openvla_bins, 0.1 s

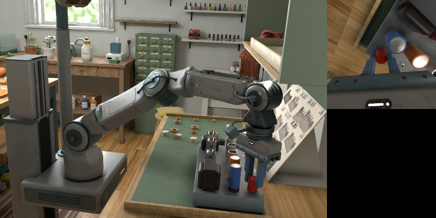R 235 184 883, -3 96 28, -51 -25 82, 27. Base. Camera 496, 4 -96 -28

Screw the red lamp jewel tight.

128 128 128 127 165 139 51 128 128 128
